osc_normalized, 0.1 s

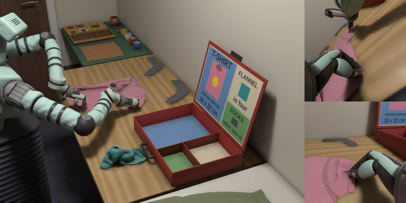R 665 -289 791, 51 49 -71, 69 -73 0, 0, tips 14 31 105, 14 42 105, 5 38 53. L 418 -157 794, 0 0 -100, -98 21 0, 0, tips 12 -30 105, 18 -41 105, 3 -41 105. Base. Camera -330 -1801 1882, 51 69 -51, 80 -60 -2

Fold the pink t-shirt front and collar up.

[0.005, 0.013, 0.027, -0.033, 0.028, 0.032, 0.99, 0.000, 0.000, 0.000, 0.000, 0.000, 0.000, 0.000, 0.000, 0.000, 0.001, 0.008, 0.013, -0.029, 0.028, -0.007, 1.00, 0.000, 0.000, 0.000, 0.000, 0.000, 0.000, 0.000, 0.000, 0.000, 0.000, 0.000, 0.000]
